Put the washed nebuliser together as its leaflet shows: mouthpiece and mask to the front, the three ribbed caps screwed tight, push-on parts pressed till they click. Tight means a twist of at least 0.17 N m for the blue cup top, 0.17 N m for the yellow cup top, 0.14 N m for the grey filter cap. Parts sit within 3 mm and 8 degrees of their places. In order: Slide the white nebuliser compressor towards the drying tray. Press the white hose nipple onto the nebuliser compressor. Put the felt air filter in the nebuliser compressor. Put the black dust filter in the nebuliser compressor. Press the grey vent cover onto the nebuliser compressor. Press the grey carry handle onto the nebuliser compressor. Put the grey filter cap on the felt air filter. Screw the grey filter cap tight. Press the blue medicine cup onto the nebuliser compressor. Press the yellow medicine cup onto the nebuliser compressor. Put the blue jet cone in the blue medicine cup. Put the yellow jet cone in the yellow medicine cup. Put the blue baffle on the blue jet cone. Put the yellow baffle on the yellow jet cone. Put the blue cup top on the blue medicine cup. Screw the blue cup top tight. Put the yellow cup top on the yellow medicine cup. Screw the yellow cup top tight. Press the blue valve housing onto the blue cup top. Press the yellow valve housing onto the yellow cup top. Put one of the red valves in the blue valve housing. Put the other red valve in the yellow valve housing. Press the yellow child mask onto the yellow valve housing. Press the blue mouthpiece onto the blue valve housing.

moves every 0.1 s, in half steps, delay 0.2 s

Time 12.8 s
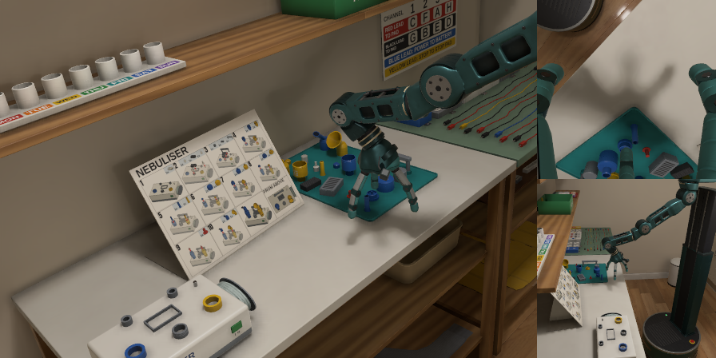C528 R543682548500600500414500551148t500416653i573542653m427542653e574600517

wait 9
R499500498
R491502486500504500500t500506500i495497500m505497500
R482506471500508500500t500512500i490494500m510494500
R469510454502512499500t500511500i490494500m510494500
R459512438502516499500t500509500i491495500m509495500
R450512420502520499500t500506500i491495500m509495500
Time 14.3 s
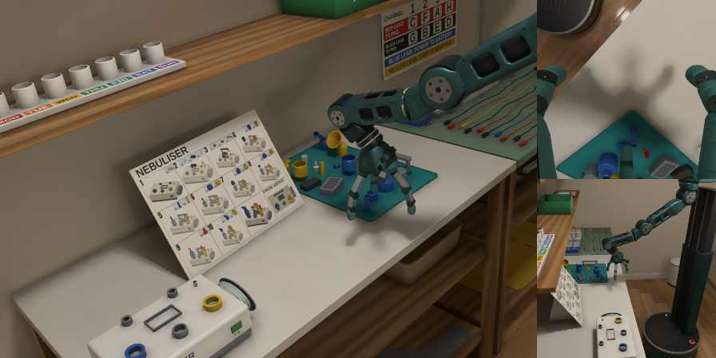C528 R541683544500600500416500554134t500425653i565538653m435538653e573600515

R445510405502524499500t500505500i491495500m509495500
R445504393502528499500t500505500i491495500m509495500
R447498385501530497500t500507500i491495500m509495500
R452492382500528496500t500508500i491495500m510495500
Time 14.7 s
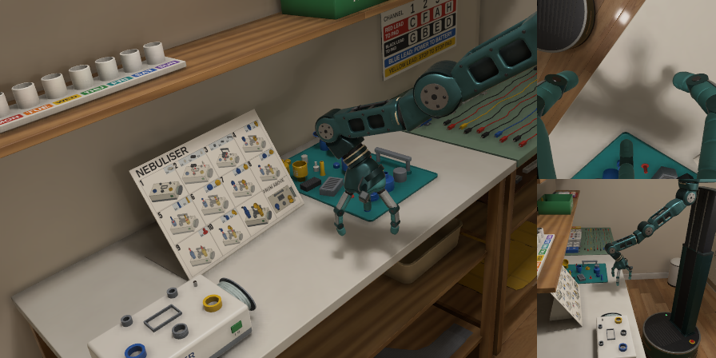C528 R531685530501600502424500565115t500432653i556532653m444532653e569601508

R455486379499526494500t500508500i490494500m510494500
R461480378500524493500t500508500i490494500m510494500
R467476379501522494500t500508500i490494500m510494500
R475472377503520493500t500508500i490494500m510494500
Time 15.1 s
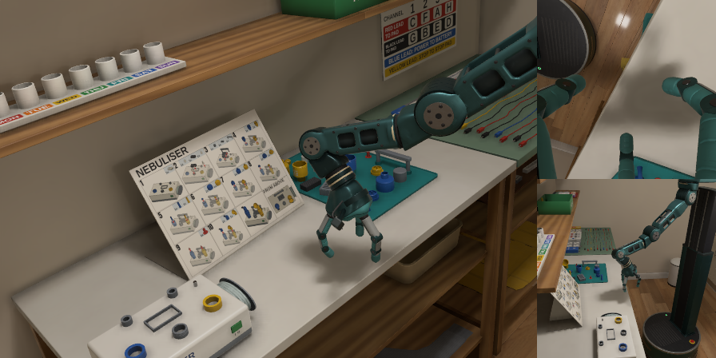C528 R520683501506600502440502580089t500442653i544525653m456525653e564605492

R482468377504520495500t500508500i495497500m505497500
R484464377505520497500t500511500i495497500m505497500
R489464377505522497500t500512500i496498500
R489462377504522500500t500504499i494496498m506496498
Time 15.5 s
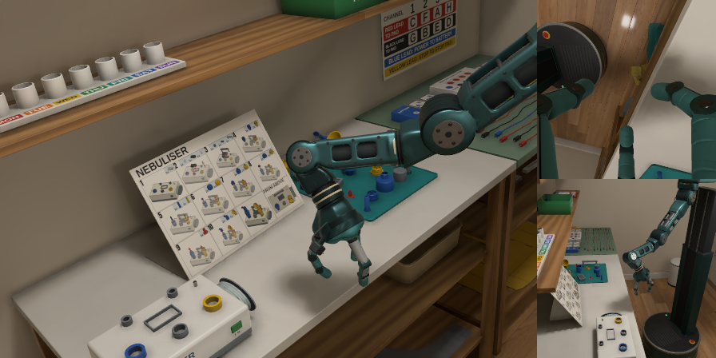C528 R514677475510599504453501588068t500452653i534520653m466520653e565609478

R493462379506522501500t500515496i478488492m522488492
R497460379507524503500t500504500i500500499m501500500
R499458378506528506500t500512498i490494497m510494497
R500456380504530507500t500497502i511506504m489506504
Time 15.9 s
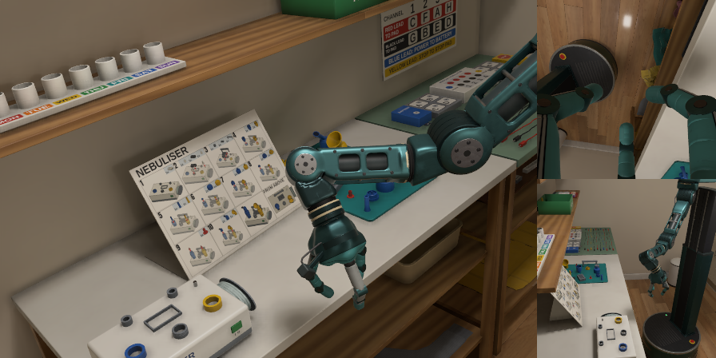C528 R512670452512599506465498594048t500462652i526515651m474515651e566611468

R503456380501530506500
R504456379500532507500m491505502
R507456380500534507500
R510454380499534506500t500499500
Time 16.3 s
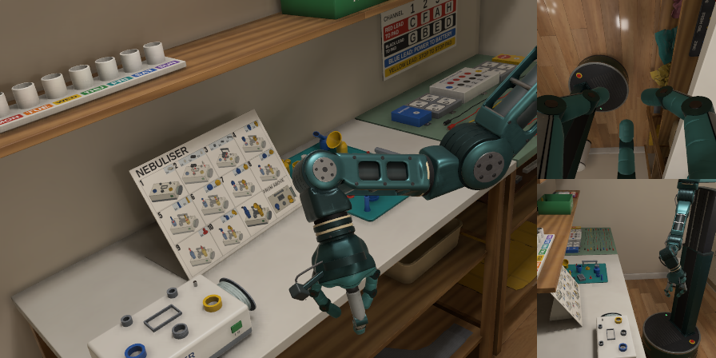C528 R512661426509599508486493599047t500467652i527516652m473515652e568611456

R513454381497536507500
R513454381497538507500
R513454381497538507500
R514456387496538505500
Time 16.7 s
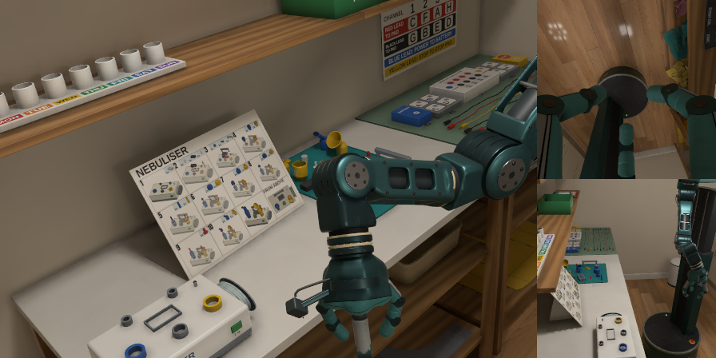C528 R514650397506600505515494599054t500465653i531518653m470518652e571607440

R514458394494536506500
R512462410494532506500
R510468425496526505500
R508476445498520504500
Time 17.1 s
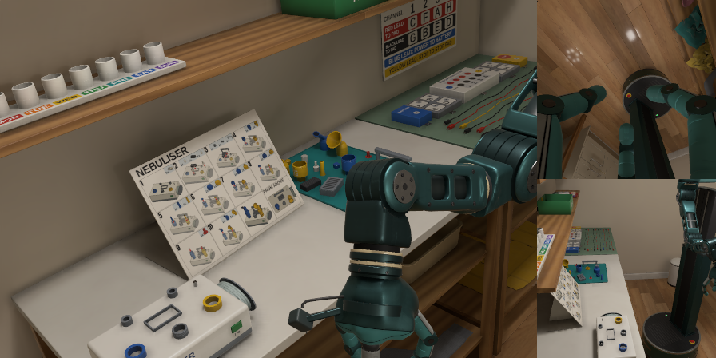C528 R517641374503600502541497591054t500465653i531518653m470518652e573600427

R506484461498514504500
R503492479
hold
hold
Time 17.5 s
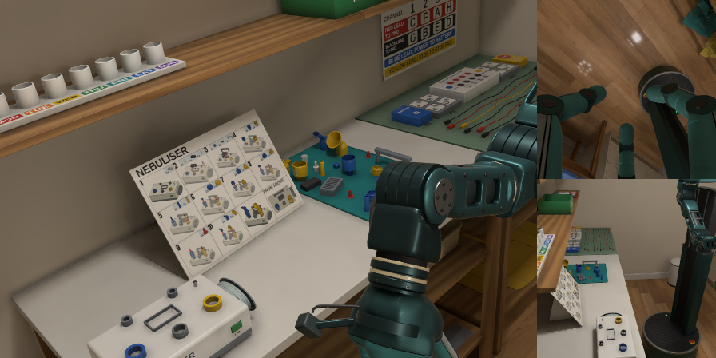C528 R518636363500600500553500585054t500465653i531518653m470518652e574596421

hold
hold
hold
R500506500e500506500
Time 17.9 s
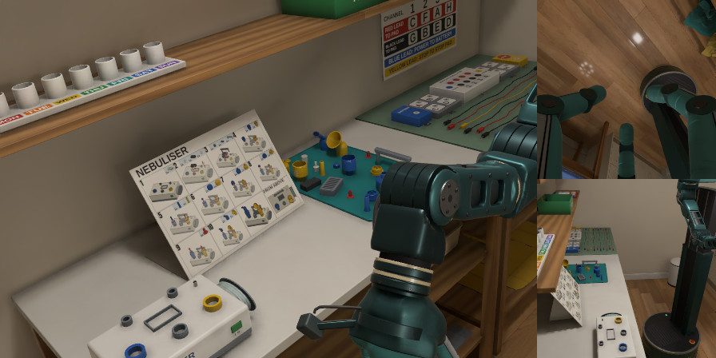C528 R518636363500600500553500585054t500465653i531518653m470518652e574596421

R500518500e499518498
R500532500e499532498
R498542501e500542500
R500552500e503546501
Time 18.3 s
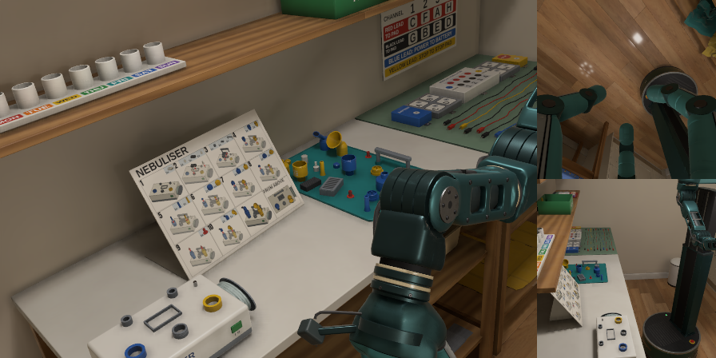C528 R519639363500600500553500585054t500465653i531518653m470518652e574598421

R500552500e503544501
R500546500e502542499
R501542502e500542500
R501538502e500540500
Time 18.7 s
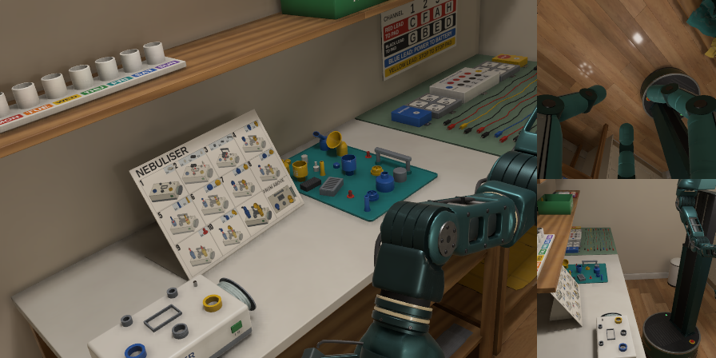C528 R518651362500600500553500585054t500465653i531518653m470518652e574609421

R500538500e502540499
R500540500e499540498
R500540500e502542499
R500538500e500542500
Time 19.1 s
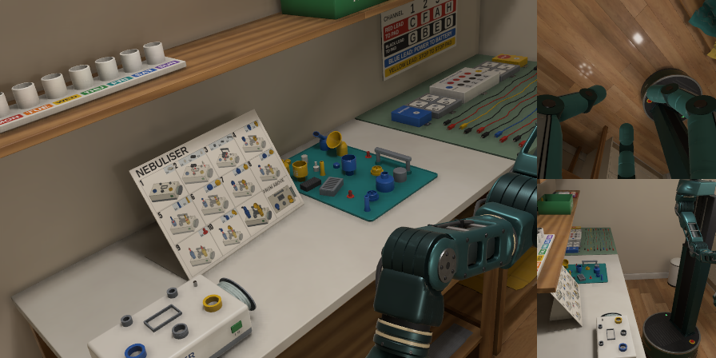C528 R518658363500600500553500585054t500465653i531518653m470518652e574616422

R500542500e502542499
R501540502e502540499
R501538502e502538499
R500534500e499536498
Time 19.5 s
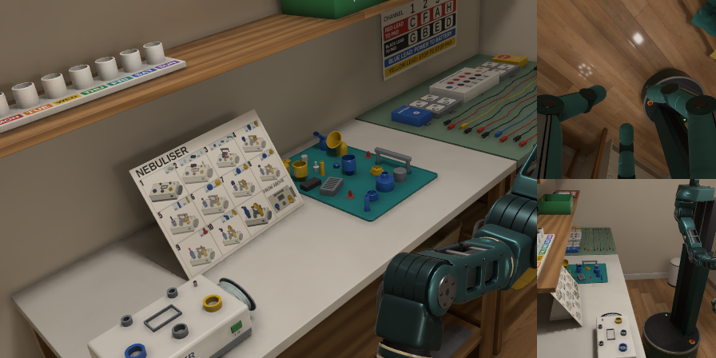C528 R518668363500600500553500585054t500465653i531518653m470518652e574627422

R500528500e498536497
R500514500e498524497
hold
hold
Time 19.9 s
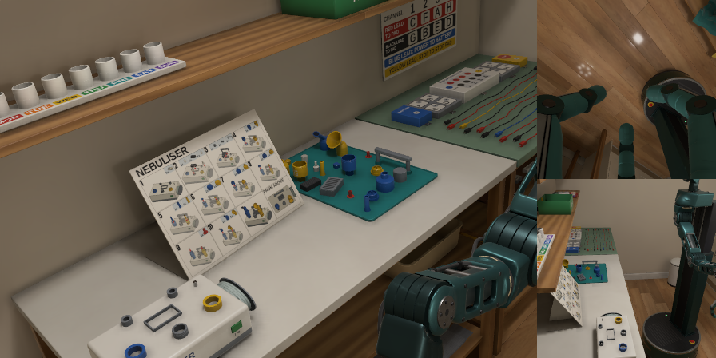C528 R518674363500600500553500585054t500465653i531518653m470518652e574634421

hold
hold
hold
B505500494
B518500479
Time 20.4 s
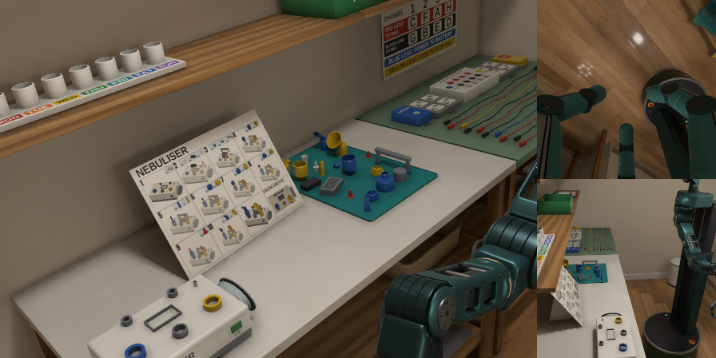C528 R518673363500600500553500585054t500465653i531518653m470518652e574634421

B534499460
R489502509500502500500 B544498447
B546498445
R495502506499500498500 B539498455
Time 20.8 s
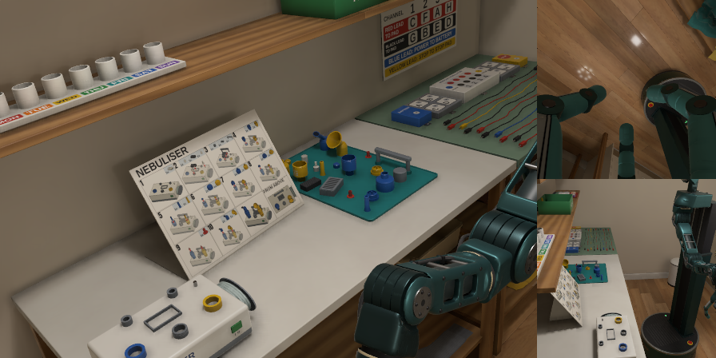C528 R509673372499600500557500582054t500465653i531518653m469518652e566634429

B524499472
hold
R515494486 B500500501
B500500500
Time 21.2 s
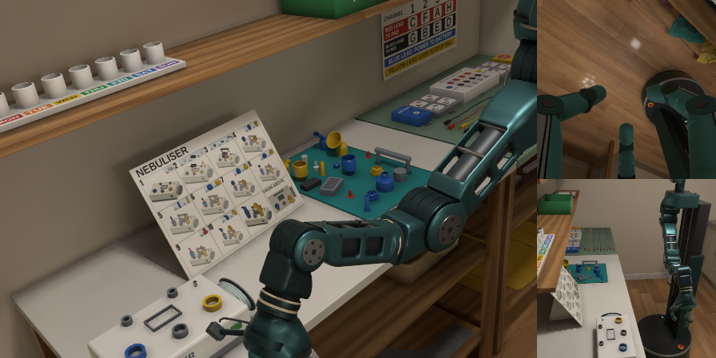C528 R481674404501600499568500573054t500465653i531518653m469518652e549634449

B502500497
B504500495
B506500493
B507500492
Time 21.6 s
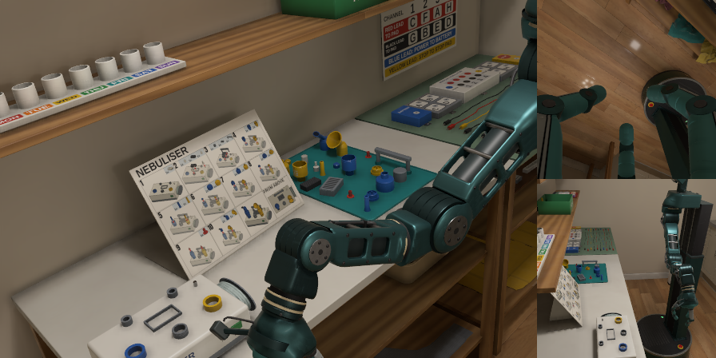C528 R483673402500600500568500573054t500465653i531518653m469518652e549634450

B507500492
B507500491
B508500490
B509500489
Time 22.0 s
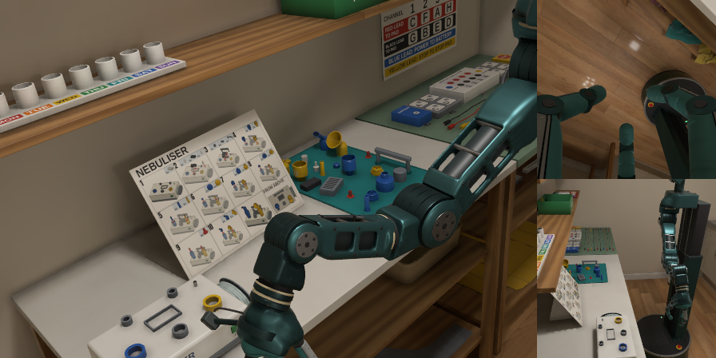C528 R479673408500600500570500571054t500465653i531518653m469518652e546634454

B510500489
B510500488
R500500500 B511500487
B511500487
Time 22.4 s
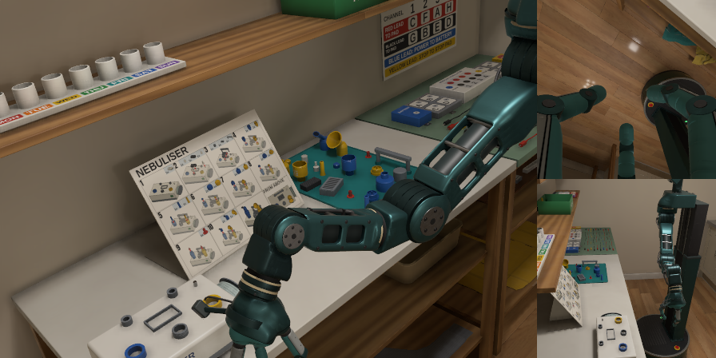C528 R474674415500600500572500569054t500465653i531518653m469518652e542634459

B511500487
B511500487
B511500487
B511500487
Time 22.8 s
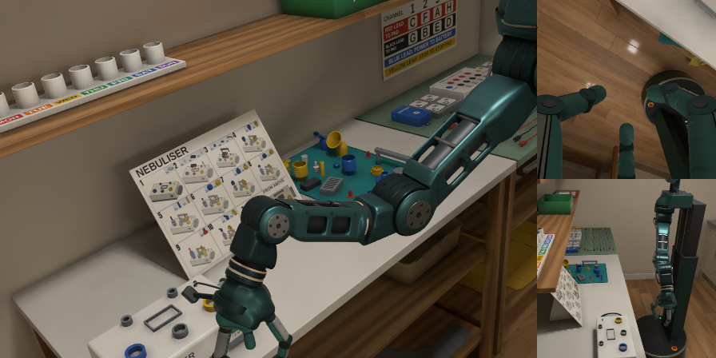C528 R468674424500600500575500566054t500465653i531518653m469518652e538634465

B511500488
B510500488
B509500488
B509500489
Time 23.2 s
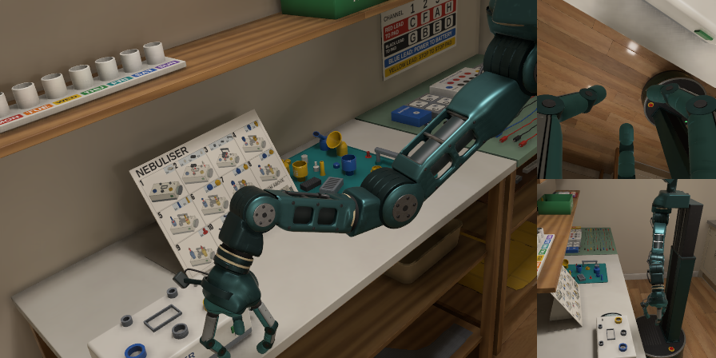C528 R463674433500600500577500563054t500465653i531518653m469518652e535634472

B509500490
B508500491
B507500491
B506500493
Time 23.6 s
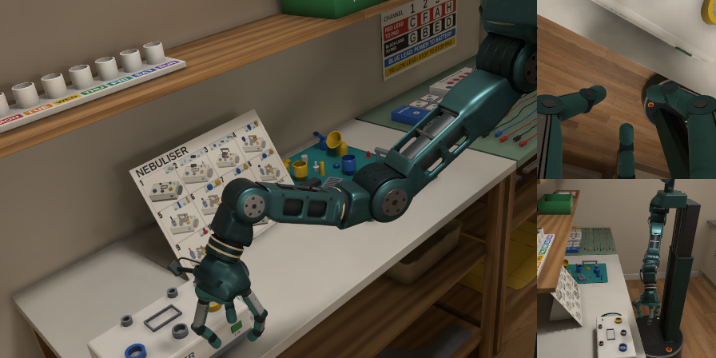C528 R459674441500600500579500561054t500465653i531518653m469518652e532634477

B505500494
B504500495
B504500496
B503500498
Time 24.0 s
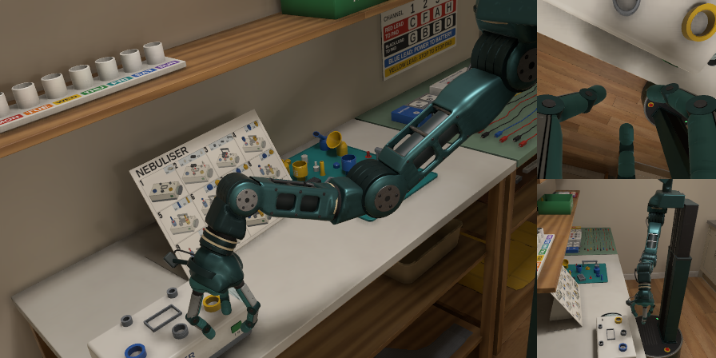C528 R457674446500600500581500559054t500465653i531518653m469518652e530634480

hold
B500500499
hold
B501500499
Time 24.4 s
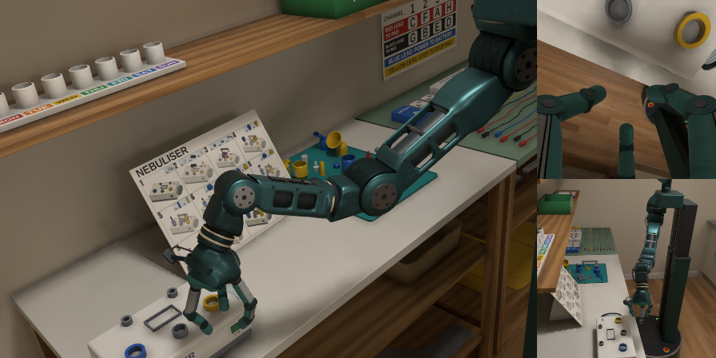C528 R456674448500600500581500559054t500465653i531518653m469518652e530634481

B501500499
B502500498
B503500497
B503500496
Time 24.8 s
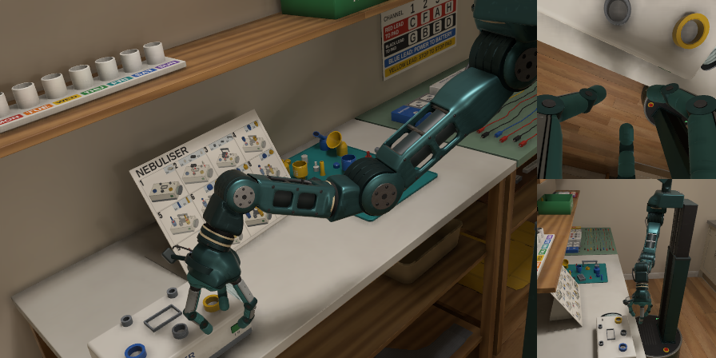C528 R456674449500600500581500559054t500465653i531518653m469518652e529634482

B503500496
B504500495
B504500495
B504500495
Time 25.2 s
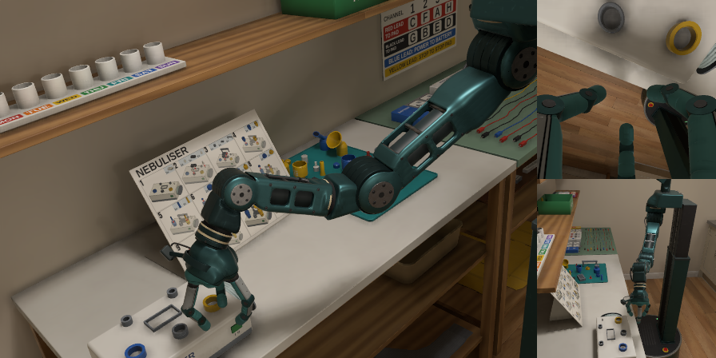C528 R454674451500600500582500558054t500465653i531518653m469518652e528634484

B505500495
B505500494
B505500493
B505500493
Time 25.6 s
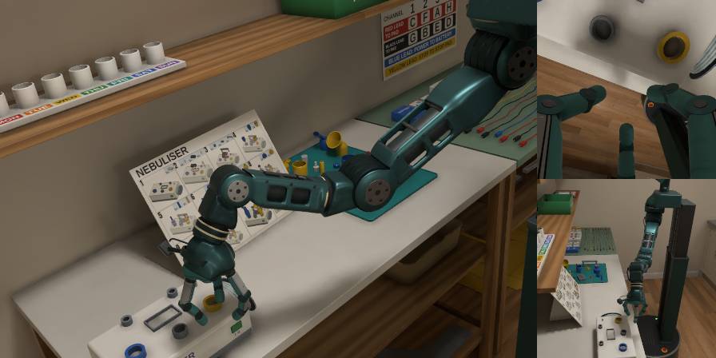C528 R453674455500600500582500557054t500465653i531518653m469518652e527634486

B506500494
B506500494
B506500494
B505500493
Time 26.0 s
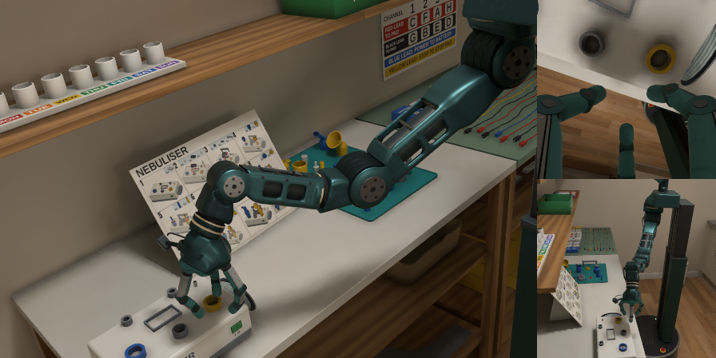C528 R451674459500600500584500555054t500465653i531518653m469518652e526634489

B505500493
B505500493
B505500494
B505500494
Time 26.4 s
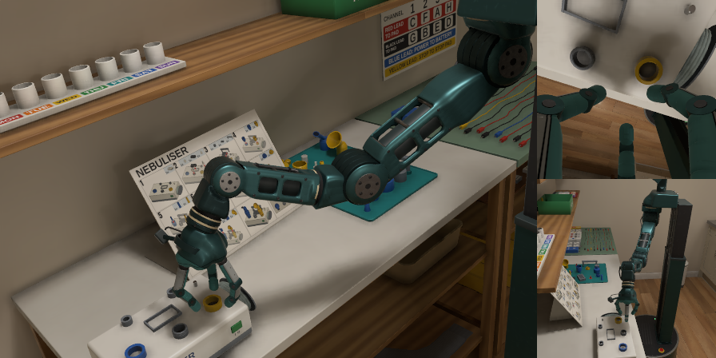C528 R449674465500600500585500553054t500465653i531518653m469518652e524634494

B505500495
B505500495
B504500495
B504500495
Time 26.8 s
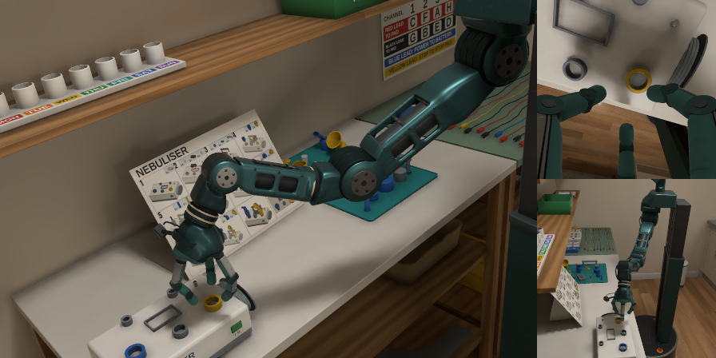C528 R447674469500600500586500552054t500465653i531518653m469518652e523634497

B504500496
B503500497
B502500497
B502500497
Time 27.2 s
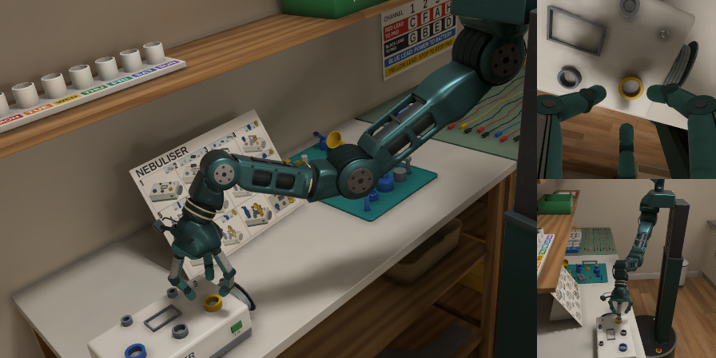C528 R446674473500600500586500551054t500465653i531518653m469518652e522634499

hold
B501500499
hold
hold
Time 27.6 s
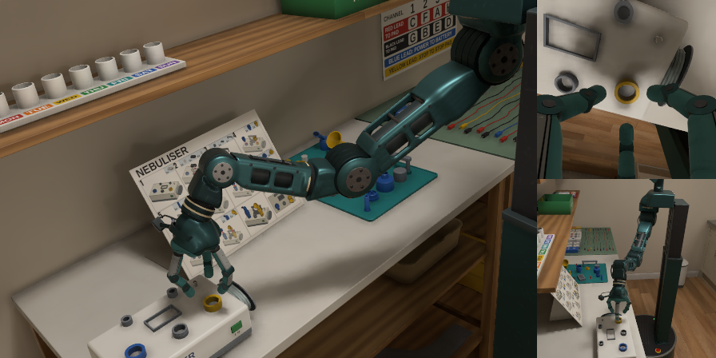C528 R445674474500600500587500550054t500465653i531518653m469518652e522634500

hold
E506500
E527500
E558500
E587500
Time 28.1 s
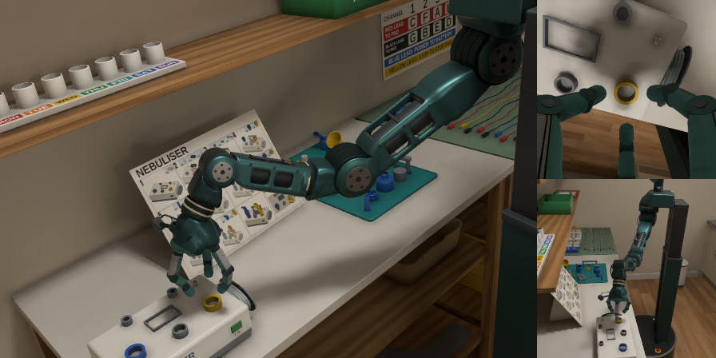C528 R445674475500600500587500550054t500465653i531518653m469518652e522634500

E599500
E588500
E558500
hold
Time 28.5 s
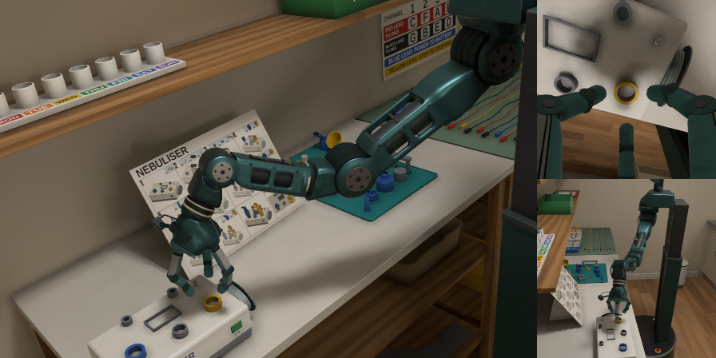C528 R445674475500600500587500550054t500465653i531518653m469518652e522634500

hold
hold
hold
hold
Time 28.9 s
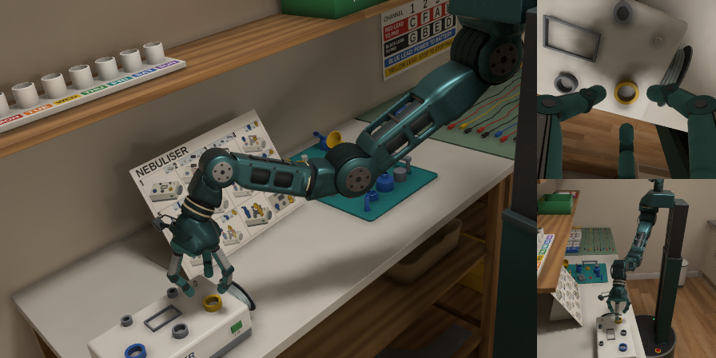C528 R445674475500600500587500550054t500465653i531518653m469518652e522634500

hold
R502510499
R503520498
R506526499
R506524499
R503524498
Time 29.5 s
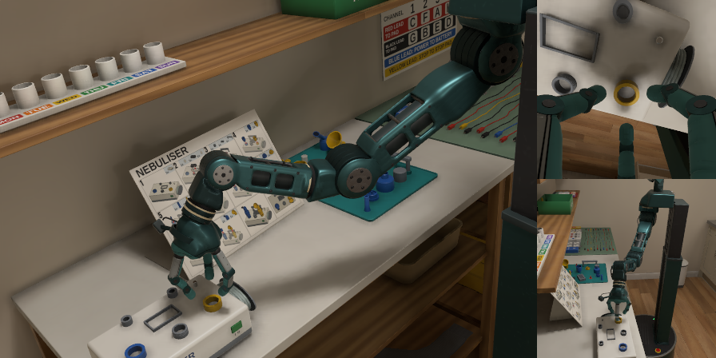C528 R445676474500600500587500550054t500465653i531518653m469518652e522634500

R502522499
R500522500
R500522500
R500518500
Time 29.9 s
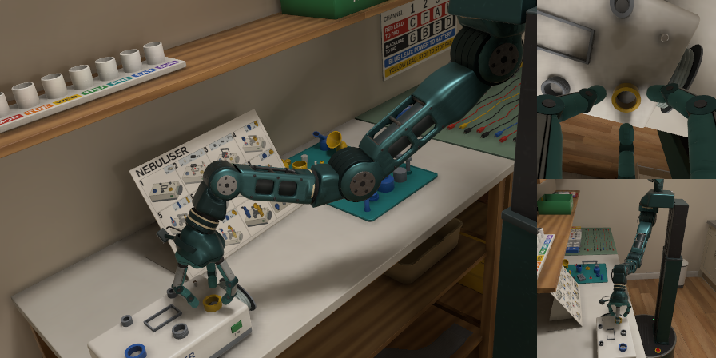C528 R446681474500600500587500550054t500465653i531518653m469518652e524637500

R500512500
R500506500
hold
Rt500503500i497498500m502499500
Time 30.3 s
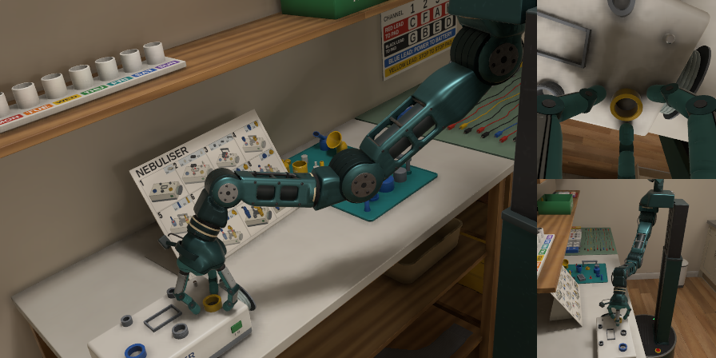C528 R446685474500600500587500550054t500465653i531518653m469518652e524637500

Rt500506500i495497500m504498500
hold
Rt500506500i495497500m504498500
Rt500505500i495497500m504498500
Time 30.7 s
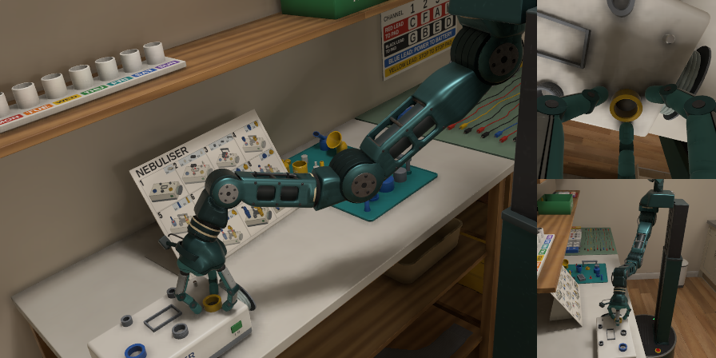C528 R446685474500600500587500550048t500469653i528516653m472516652e524637500

Rt500505500i495497500m504498500
Rt500505500i495497500m504498500
Rt500500499i495497500m504498500
Rt500500499i500500499m504498500
